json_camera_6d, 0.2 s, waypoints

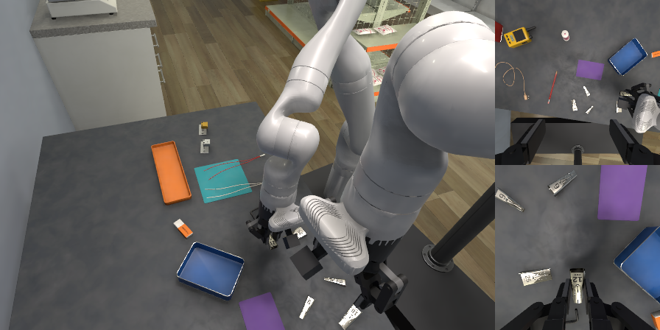R 58 170 754, -4 70 71, -93 23 -27, 19. L 134 152 444, -4 69 72, -47 -65 60, 85. Camera 736, 3 -70 -72
{"right": {"position": [0.058, 0.170, 0.754], "rotation": [0.353, 0.677, -0.646, -0.935, 0.227, -0.273], "gripper": 0.019}, "left": {"position": [0.134, 0.152, 0.444], "rotation": [-0.881, 0.317, -0.350, -0.471, -0.646, 0.601], "gripper": 0.085}}

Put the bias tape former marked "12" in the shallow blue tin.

{"right": {"position": [0.056, 0.168, 0.752], "rotation": [0.353, 0.679, -0.644, -0.935, 0.228, -0.272], "gripper": 0.011}, "left": {"position": [0.134, 0.152, 0.444], "rotation": [-0.881, 0.317, -0.350, -0.471, -0.646, 0.601], "gripper": 0.085}}
